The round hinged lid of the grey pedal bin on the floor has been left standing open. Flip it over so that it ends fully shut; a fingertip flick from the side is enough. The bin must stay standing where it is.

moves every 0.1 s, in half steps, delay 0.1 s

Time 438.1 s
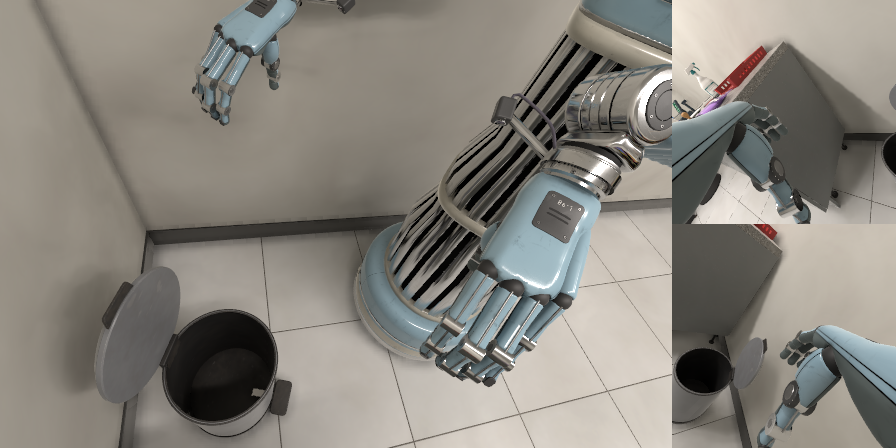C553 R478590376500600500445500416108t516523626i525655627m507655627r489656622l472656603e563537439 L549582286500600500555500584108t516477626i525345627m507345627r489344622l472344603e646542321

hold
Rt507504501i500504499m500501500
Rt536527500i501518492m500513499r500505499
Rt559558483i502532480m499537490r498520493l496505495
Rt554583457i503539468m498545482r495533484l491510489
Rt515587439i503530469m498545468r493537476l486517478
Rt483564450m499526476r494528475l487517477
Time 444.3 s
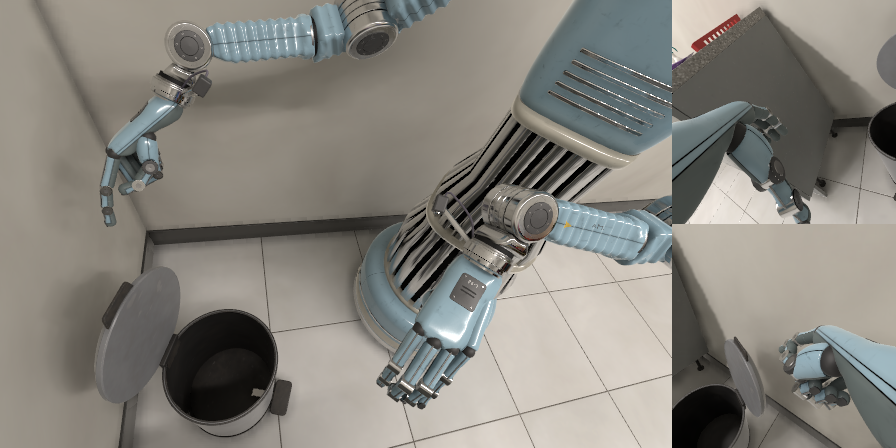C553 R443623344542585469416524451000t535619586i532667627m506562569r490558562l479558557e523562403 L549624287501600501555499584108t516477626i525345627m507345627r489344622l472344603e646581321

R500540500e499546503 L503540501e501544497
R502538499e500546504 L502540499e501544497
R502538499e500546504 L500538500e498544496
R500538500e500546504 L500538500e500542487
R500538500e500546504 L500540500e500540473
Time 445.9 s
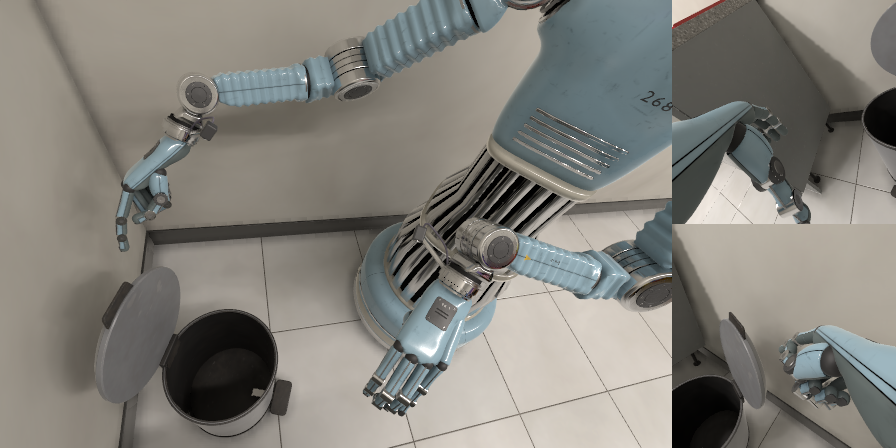C553 R442642343542585468416523450000t535619586i532667627m506562569r490558562l479558557e522586404 L549642287500600500555500584108t516477626i525345627m507345627r489344622l472344603e646604315

R498564461499498498500
R524548468499498498500
R551520476
R565502487499500498500
R566494489499498498500
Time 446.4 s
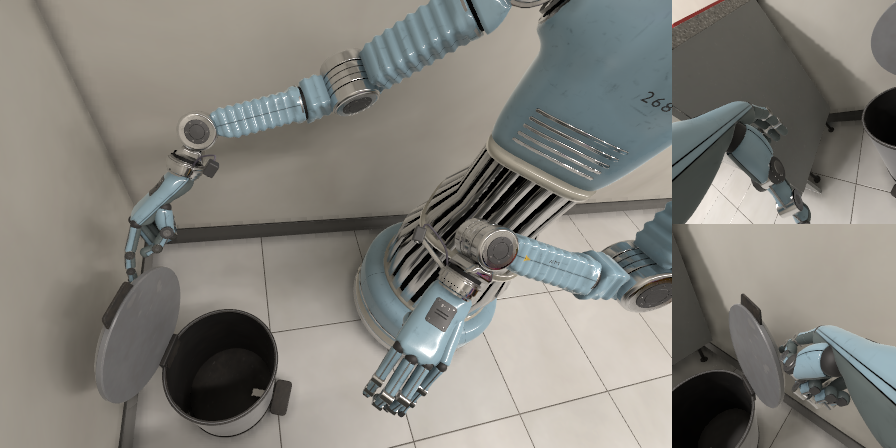C553 R446655334544584468418524448000t535619586i531667627m506562569r490558562l479558557e523588396 L549642287500600500554500584108t516477626i525345627m507345627r489344622l472344603e646604315

R571498490500496496500 L502500499
R578502489
R583510487498498496500
R581518488498496496500i501499501 L500500500
R569520490498496496500
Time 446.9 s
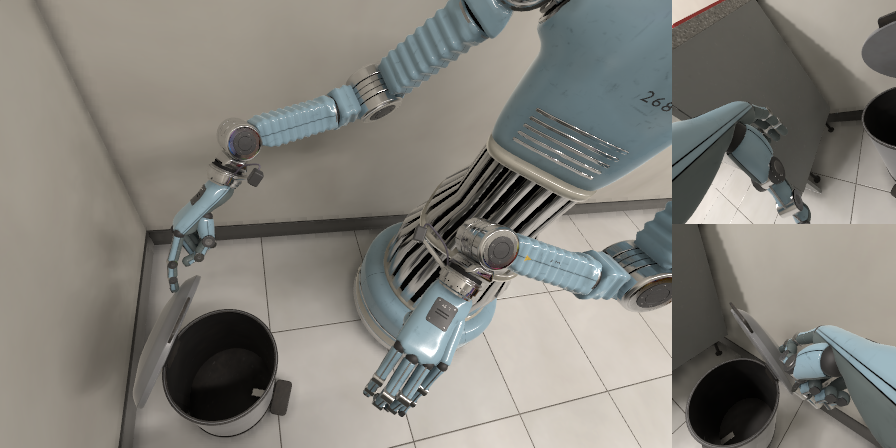C553 R466655332546583469419525447000t535619586i532667627m506562569r490558562l479558557e538597406 L549642287500600500555500584108t516477626i525345627m507345627r489344622l472344603e646604315

R550518492498498496500
R528510497
Ri499500499
hold
hold
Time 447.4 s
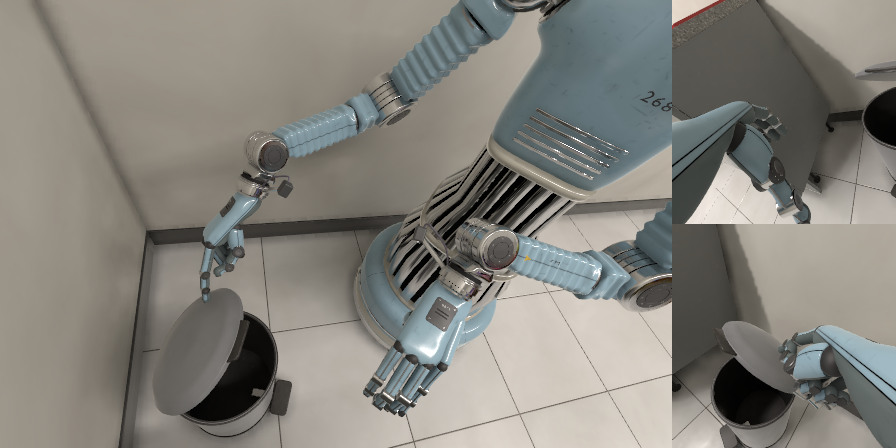C553 R478658330548582469420526446000t535619586i532666628m506562569r490558562l479558557e546600408 L549642287500600500555500584108t516477626i525345627m507345627r489344622l472344603e646604315

hold
R500500500
hold
hold
R501488502
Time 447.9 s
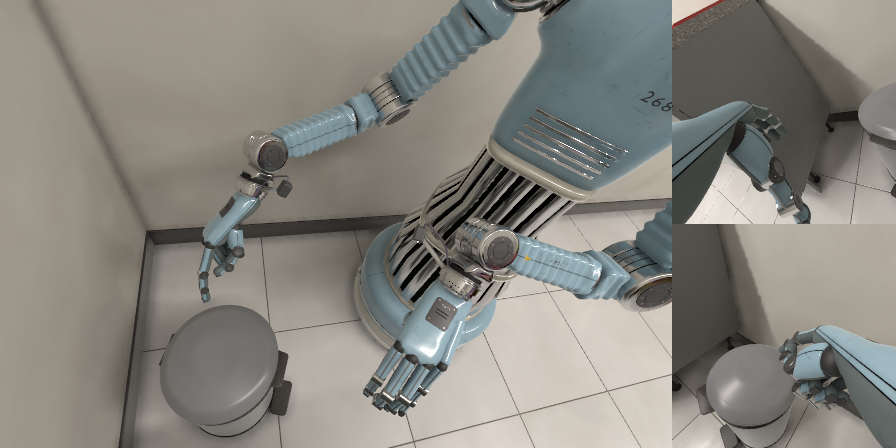C553 R478659330549582469420527446000t535619586i531667627m506562569r490558562l479558557e546600408 L549642287500600500555500584108t516477626i525345627m507345627r489344622l472344603e646604315

R503470505
R507448510
R510428515
R510418515
R510416515
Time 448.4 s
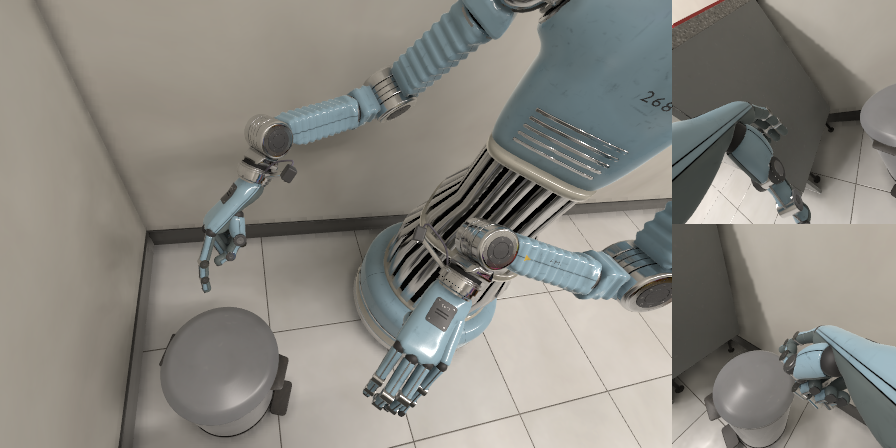C553 R479648332548582469420526446000t535619586i531667627m506562569r490558562l479558557e546599413 L549642287500600500555500584108t516477626i525345627m507345627r489344622l472344603e646604315

R509426513
R508442512
R505466506
R503484501
R500496500
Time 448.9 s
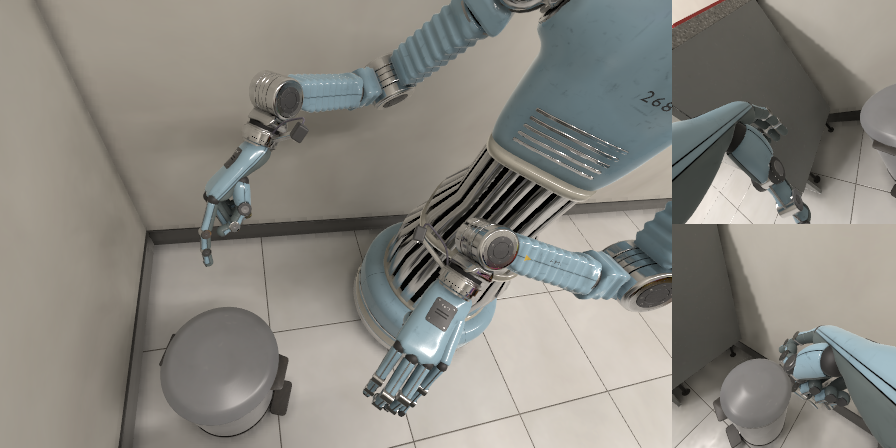C553 R481631335548582469420526446000t535619586i531667627m506562569r490558562l479558557e545597419 L549642287500600500555500584108t516477626i525345627m507345627r489344622l472344603e646604315

hold
hold
hold
hold
hold
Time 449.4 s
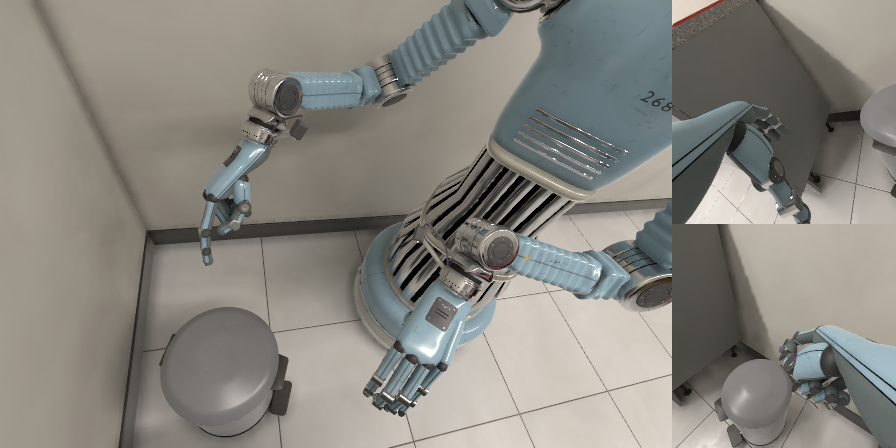C553 R481631335549582469420527446000t535619586i531667627m506562569r490558562l479558557e545596419 L549642287500600500555500584108t516477626i525345627m507345627r489344622l472344603e646604315

hold
hold
hold
hold
hold
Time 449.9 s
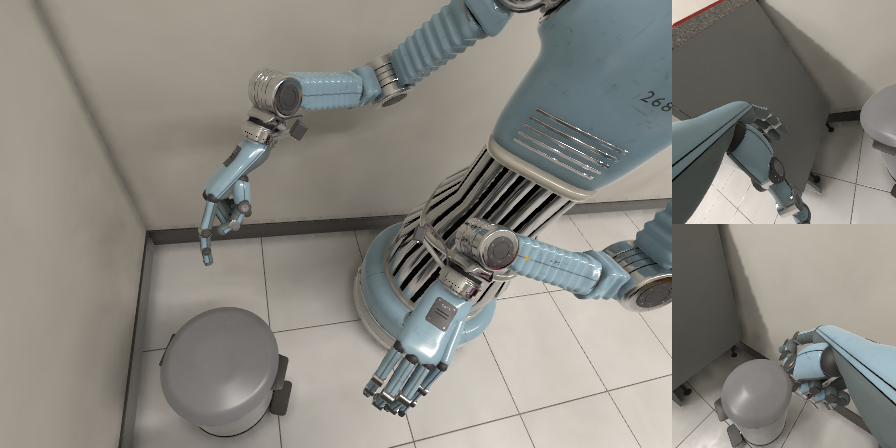C553 R481631335549582469420527446000t535619586i531667627m506562569r490558562l479558557e545596419 L549642287500600500555500584108t516477626i525345627m507345627r489344622l472344603e646604315

done
